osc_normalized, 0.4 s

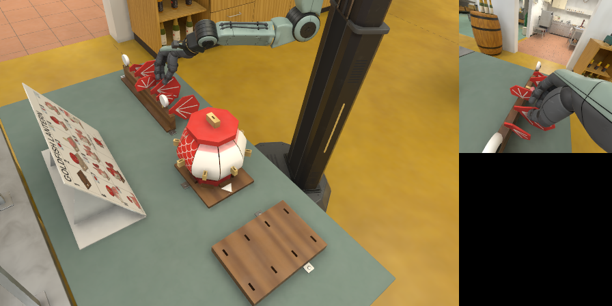R 570 -2 881, 35 20 -91, 50 -87 0, 13, tips 19 40 149, 31 72 150, 8 72 149, -13 49 79. Base. Camera 488 1043 1584, -13 -67 -73, -99 12 6

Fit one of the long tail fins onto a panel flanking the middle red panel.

[0.005, 0.002, -0.073, 0.000, 0.000, 0.000, 1.00, 0.000, 0.052, 0.002, 0.000, -0.046, 0.000, 0.000, -0.038, 0.001, 0.000, 0.000, 0.000, 0.000, 0.000, 0.000]
